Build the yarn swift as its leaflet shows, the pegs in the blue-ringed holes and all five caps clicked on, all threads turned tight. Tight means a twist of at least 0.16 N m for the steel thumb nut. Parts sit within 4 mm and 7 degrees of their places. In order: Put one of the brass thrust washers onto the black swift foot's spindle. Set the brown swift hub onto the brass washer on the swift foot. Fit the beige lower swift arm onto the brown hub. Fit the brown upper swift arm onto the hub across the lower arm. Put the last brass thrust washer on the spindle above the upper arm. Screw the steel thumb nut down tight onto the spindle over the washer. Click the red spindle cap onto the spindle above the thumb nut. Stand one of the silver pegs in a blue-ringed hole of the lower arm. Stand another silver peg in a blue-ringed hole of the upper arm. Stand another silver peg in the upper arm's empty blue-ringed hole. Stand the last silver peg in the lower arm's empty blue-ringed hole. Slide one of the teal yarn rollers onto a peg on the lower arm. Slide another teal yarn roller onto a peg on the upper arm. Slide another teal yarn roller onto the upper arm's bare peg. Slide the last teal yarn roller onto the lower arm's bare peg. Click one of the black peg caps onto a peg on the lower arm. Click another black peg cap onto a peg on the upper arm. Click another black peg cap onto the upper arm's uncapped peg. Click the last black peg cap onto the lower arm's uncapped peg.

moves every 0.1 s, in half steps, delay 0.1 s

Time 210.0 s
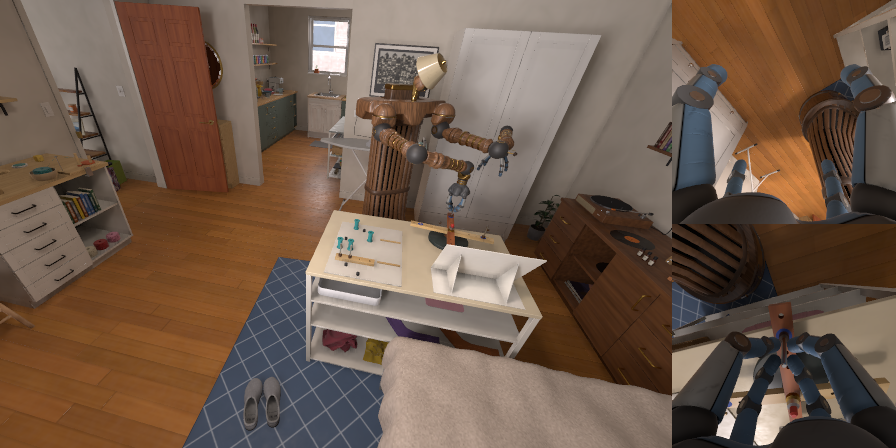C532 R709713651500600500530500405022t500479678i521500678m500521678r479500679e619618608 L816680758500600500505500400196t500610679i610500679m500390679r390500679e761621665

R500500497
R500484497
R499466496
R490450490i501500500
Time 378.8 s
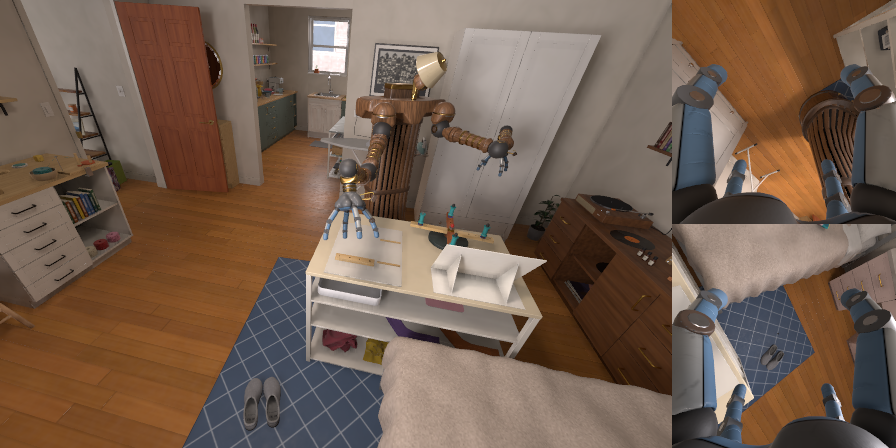C532 R527665490508582444402497481195t500390679i610500679m500610679r390500678e560648614 L815679757500600500505500400196t500610679i610500679m500390679r390500679e761621665

Re533514496
Re535512496
Re537508495
Re537504495
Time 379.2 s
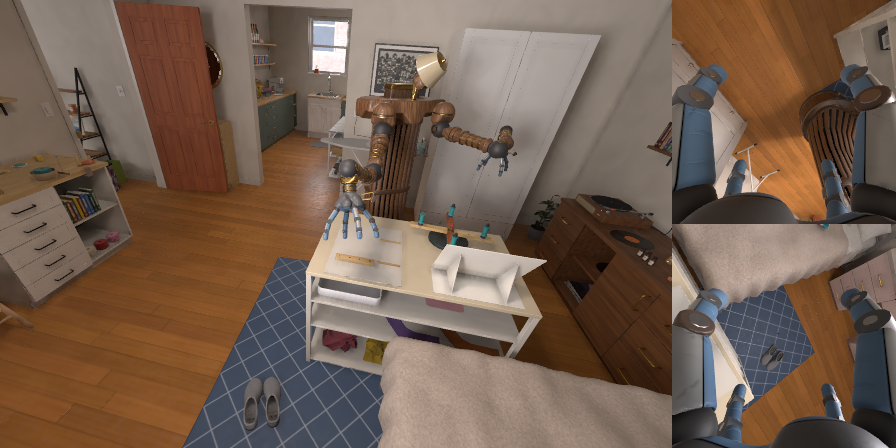C532 R527665490508582443402497481195t500390679i610500679m500610679r390500678e567646612 L815679757500600500505500400196t500610679i610500679m500390679r390500679e761621665

R500502494501502501500e537504495
Re537502495
R497502500e533506496
R491502511503502500500
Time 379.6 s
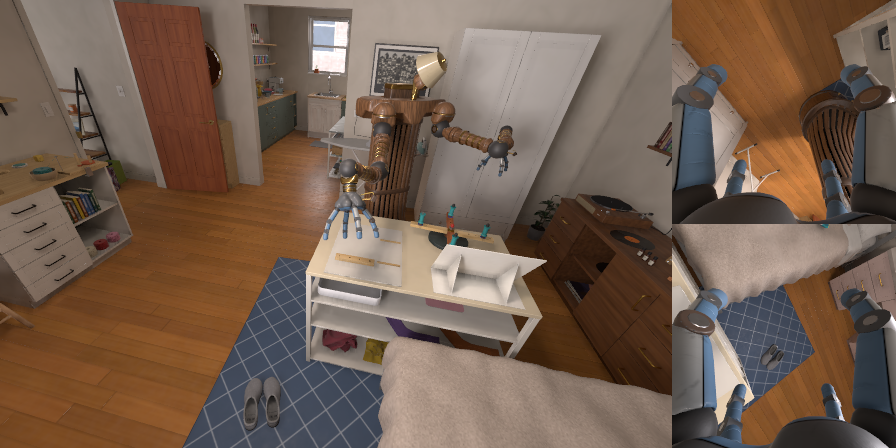C532 R527665491508582443402497481195t500390679i610500679m500610679r390500678e573644610 L815679757500600500505500400196t500610679i610500679m500390679r390500679e761621665

R483506525506502500500
R479504538507502501500
R473502549508504500500
R470504561510504499500
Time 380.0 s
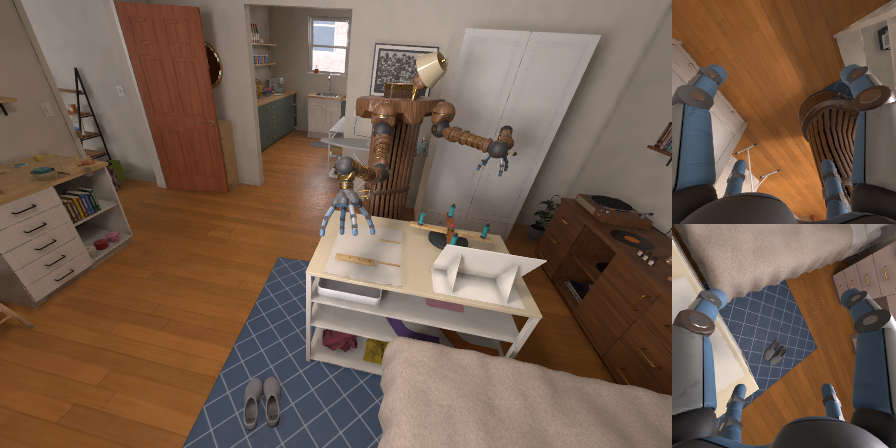C532 R522665500507584447401497483195t500390679i610500679m500610679r390500678e574648611 L815679757500600500505500400196t500610679i610500679m500390679r390500679e761621665

R464506572510504499500
R461506580511504500500
R461506586513504499500
R461506589514504497500
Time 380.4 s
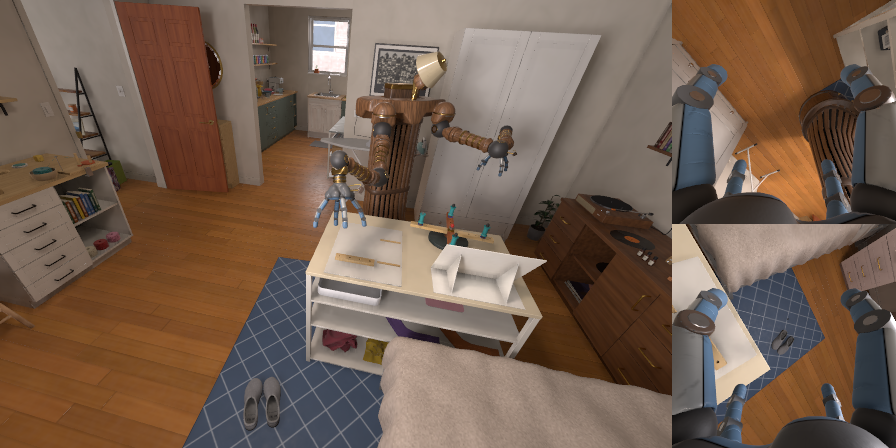C532 R513666518506588452401499486195t500390679i610500679m500610679r390500678e573656614 L815679757500600500505500400196t500610679i610500679m500390679r390500679e761621665

R463506582513504499500
R470504572511502500500
R473502566510502499500e514492494
R471504573511504500500e552458473
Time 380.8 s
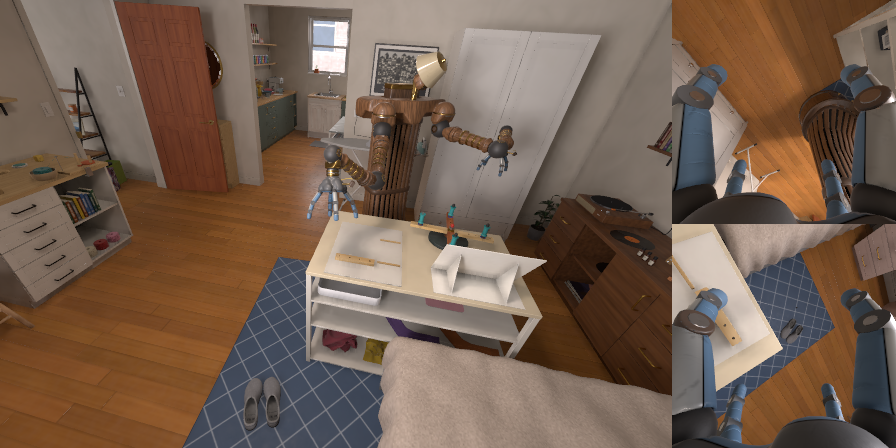C532 R505667536505590458401500489195t500390679i610500679m500610679r390500678e573660616 L815679757500600500505500400196t500610679i610500679m500390679r390500679e761621665

R474504585513504499500e558440468
R475506592516506499500e544442473
R474506593517506500500e527446479
R474508593516504502500e516454485
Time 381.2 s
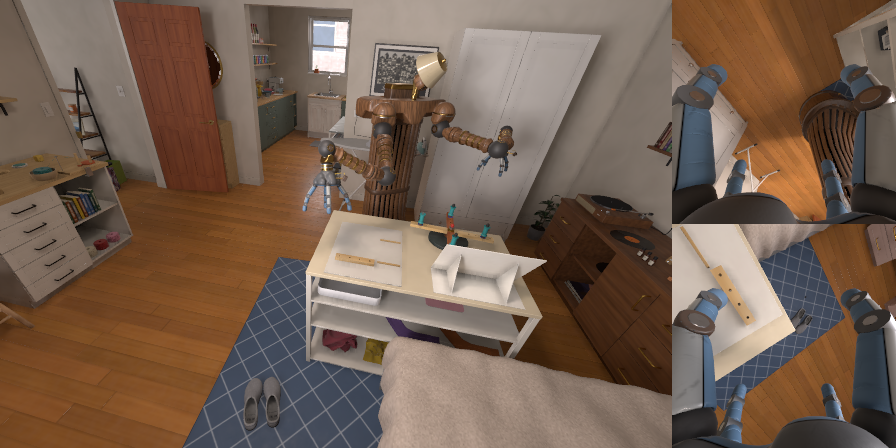C532 R499668556505593464400502493195t500390679i610500679m500610679r390500678e585649610 L815679757500600500505500400196t500610679i610500679m500390679r390500679e761621665

R473506592516504502500e506454486
R474504593516506502500e502446484
R477504593514506500500e502438484
R480506593514506500500e499430484
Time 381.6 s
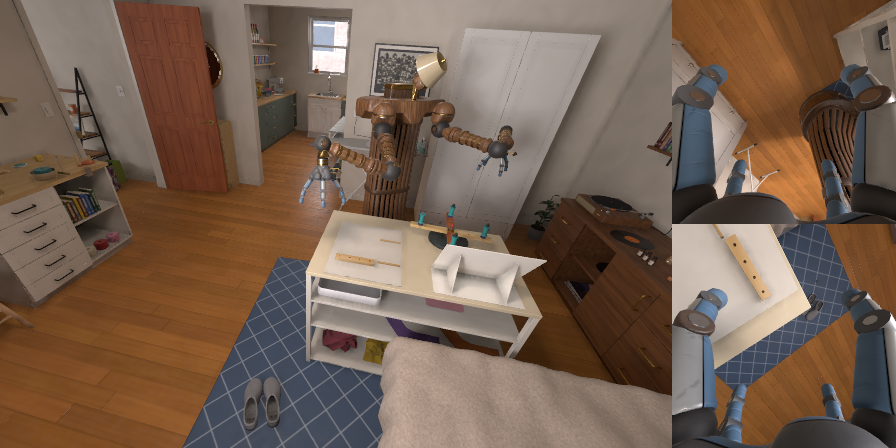C532 R493669578504596471400503496195t500390679i610500679m500610679r390500678e589640607 L815679757500600500505500400196t500610679i610500679m500390679r390500679e761621665

R480506593516506502500e492426486
R481504595516504502500e487420487
R482504596514504500500e479424490
R484506595514506500500e473426493
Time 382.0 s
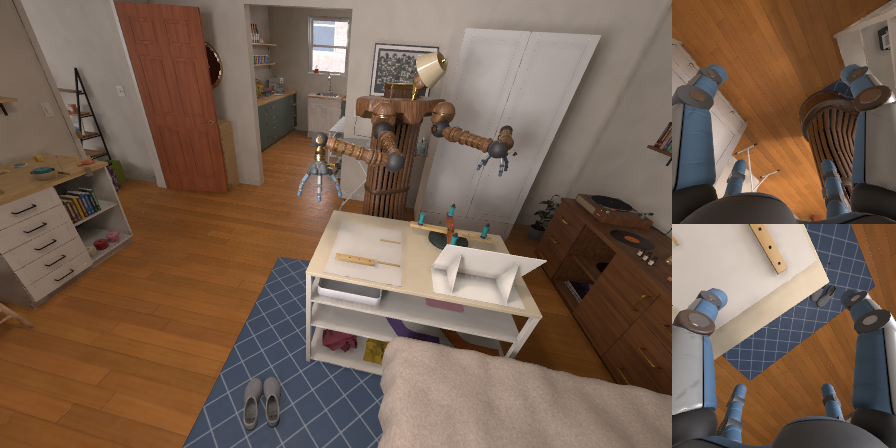C532 R489670600503598479400503500195t500390679i610500679m500610679r390500678e591625605 L815679757500600500505500400196t500610679i610500679m500390679r390500679e761621665

R485506593514506503500e473414496 Le530486519
R488504596514504503500e469422497 Le530486519
R490504598516504502500e458460500
R491506596514506500500e446490500
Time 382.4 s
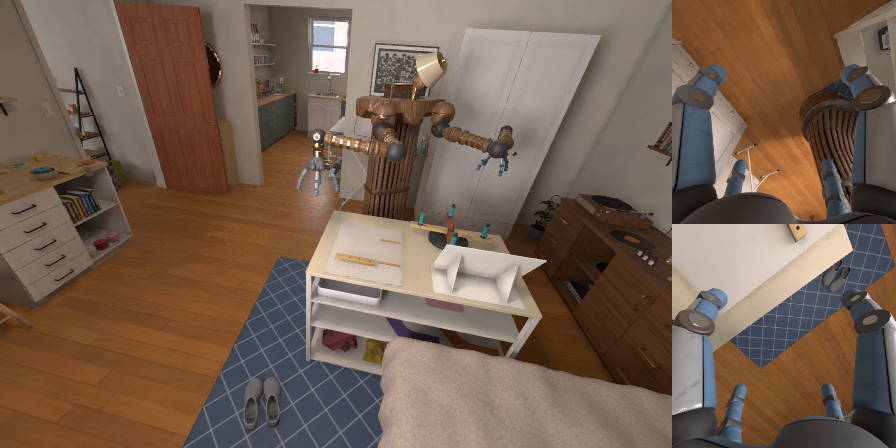C532 R486671622501599487400502504195t500390679i610500679m500610679r390500678e589614604 L815679757500600500505500400196t500610679i610500679m500390679r390500679e761621665

R490506595513506501500e445498501
R492506589513506501500e443502502
R495506583513504501500e442500504
R497506571510504501500
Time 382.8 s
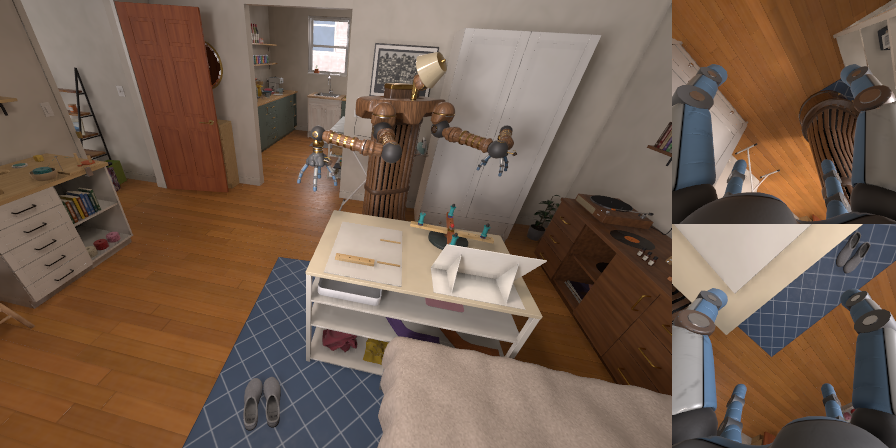C532 R484672642500600495400501508195t500390679i610500679m500610679r390500678e583617605 L815679757500600500505500400196t500610679i610500679m500390679r390500679e761621665

R498506558507504501500
R498504544507502501500
R498502530506502500500
R498504516
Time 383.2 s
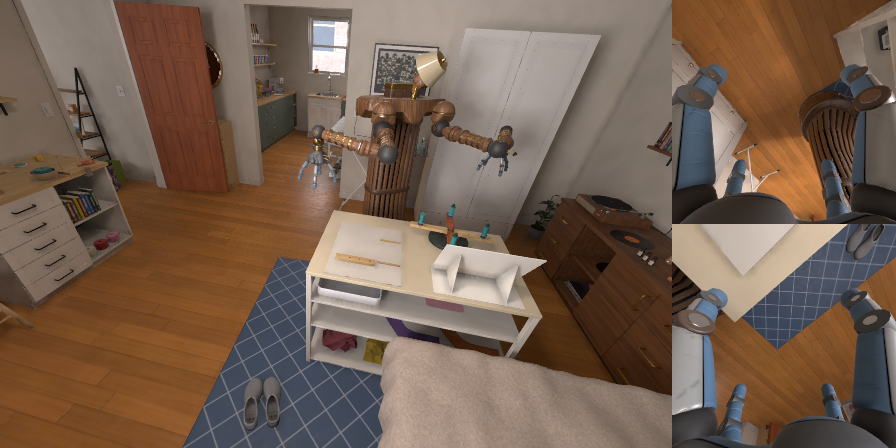C532 R484673653500600499401500510195t500390679i610500679m500610679r390500678e580619605 L815679757500600500505500400196t500610679i610500679m500390679r390500679e761620665

hold
hold
hold
hold
hold
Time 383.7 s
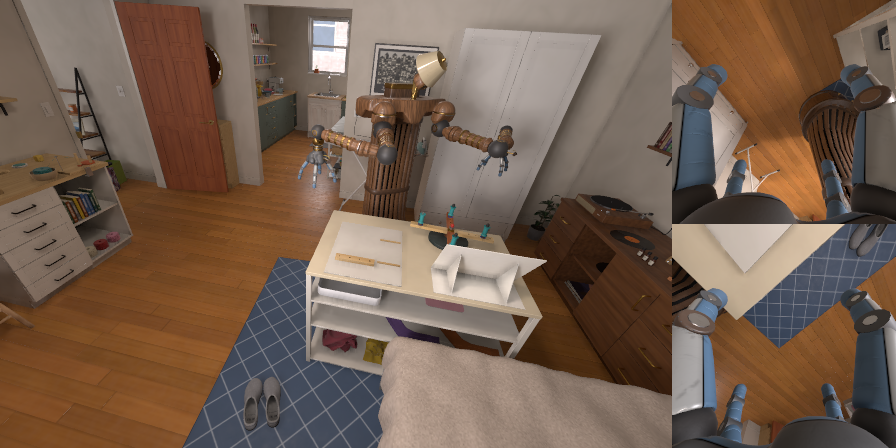C532 R484673654500600500401500511195t500390679i610500679m500610679r390500678e579619605 L815679757500600500505500400196t500610679i610500679m500390679r390500679e761620665

R501502499
R500502500
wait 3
B499499500
B493494501
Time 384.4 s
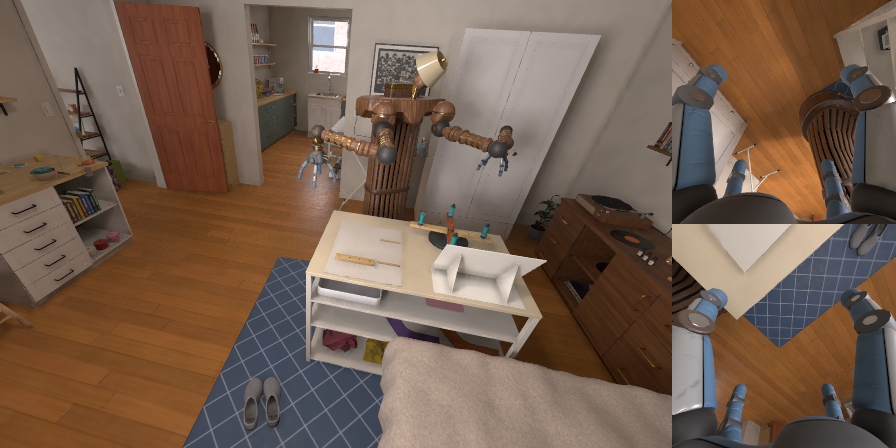C532 R484673654500600500401500511195t500390679i610500679m500610679r390500678e579619605 L815679757500600500505500400196t500610679i610500679m500390679r390500679e761620665

R500502497 B485486503
B478478505
B471472507
B464466508
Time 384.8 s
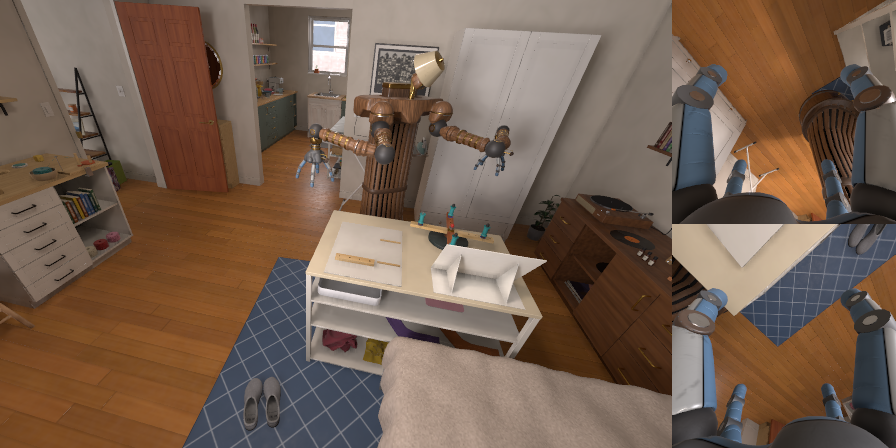C532 R476672657499600500400499509195t500390679i610500679m500610679r390500678e570619610 L807680764500600500506500400196t500610679i610500679m500390679r390500679e751620672

B459461509
B456457509
B454455510
B453455510
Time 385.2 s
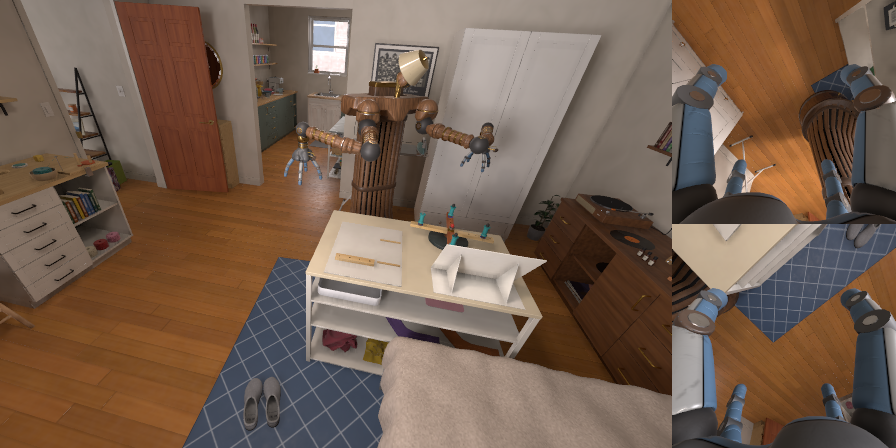C532 R456672663500600500400500507195t500390679i610500679m500610679r390500678e550619619 L783679779500600500509500400196t500610679i610500679m500390679r390500679e729620686

B453455510
B455456510
B458459510
B462464508
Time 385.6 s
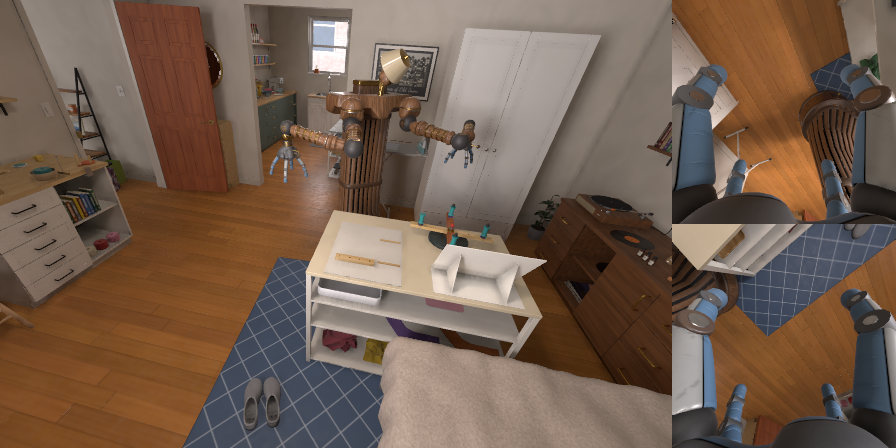C532 R433673669500600500400500504195t500390679i610500679m500610679r390500678e530619628 L756679795500600500512500401196t500610679i610500679m500390679r390500679e706620701

B468469506
B475475505
B483482504
B490489502
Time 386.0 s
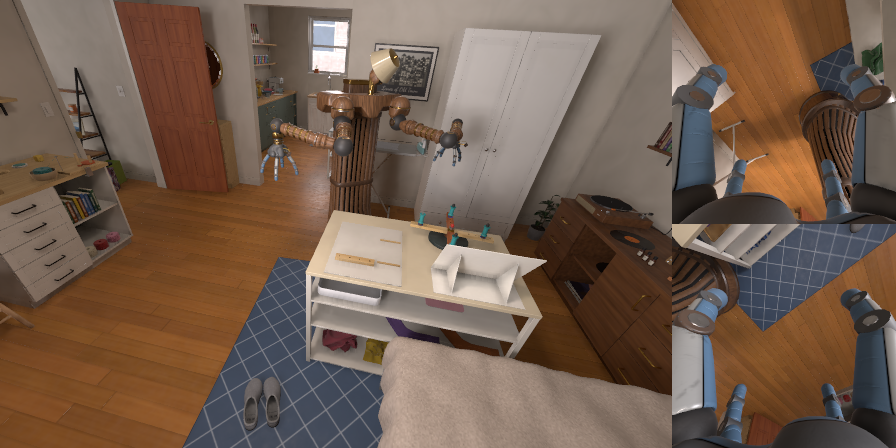C532 R421672672499600500400499501195t500390679i610500679m500610679r390500678e515619633 L741681806500600500514500401196t500610679i610500679m500390679r390500679e693619709

hold
B496496505
B492493513
B487488521
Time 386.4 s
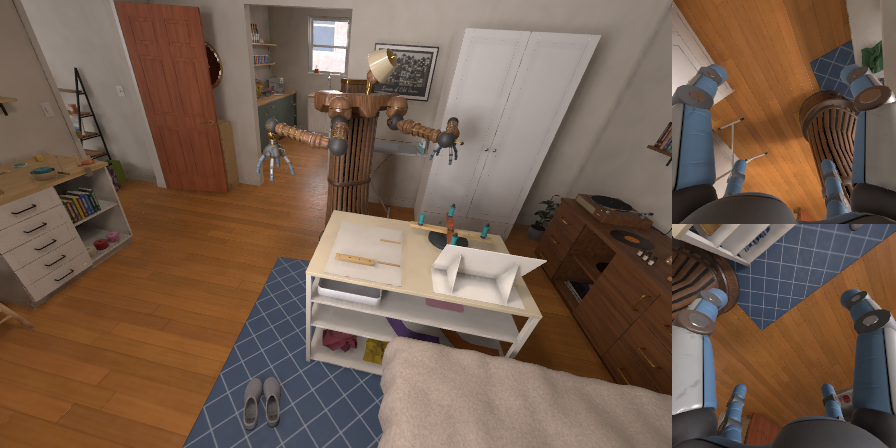C532 R417672672500600500400500500195t500390679i610500679m500610679r390500678e512619633 L736680808500600500515500401196t500610679i610500679m500390679r390500679e691619712

B482483527
B478478533
B474473540
B471468547
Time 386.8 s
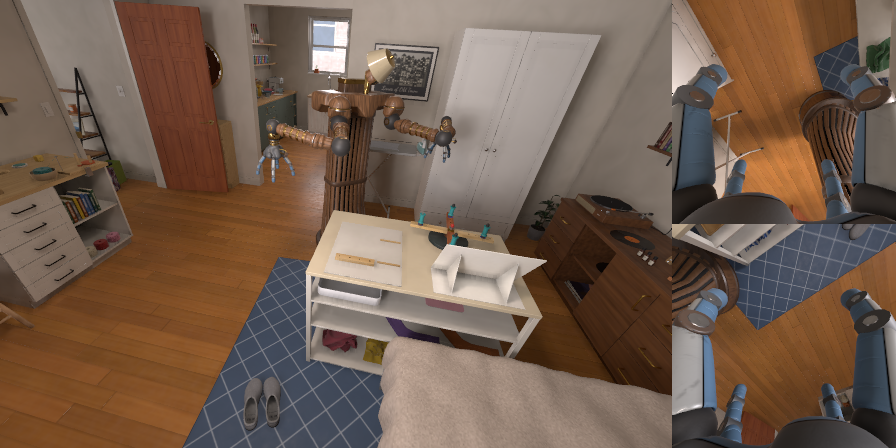C532 R417672664500600500400500492195t500390679i610500679m500610679r390500678e512619633 L723680828500600500524500403196t500610679i610500679m500390679r390500679e685618729

B468464553
B466460558
B463457563
B460455567
